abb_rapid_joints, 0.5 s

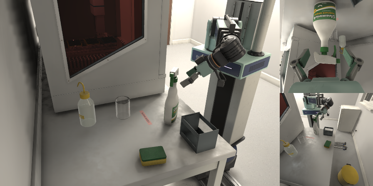R joints -39 93 17 32 -47 -99 92, 524 175 229, 35 -64 -69, 86 51 -3, 96. Torso joints 630. Camera 1197 771 646, -51 -71 -48, -81 59 0
MoveAbsJ [-39.0,92.8,16.7,32.4,-46.5,-99.5,92.5], vmax, fine, tool0;
g_MoveTo 96.0;
Set_torso [629.9];

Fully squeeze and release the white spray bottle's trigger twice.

MoveAbsJ [-40.9,100.3,19.7,35.1,-42.1,-104.8,90.8], vmax, fine, tool0;
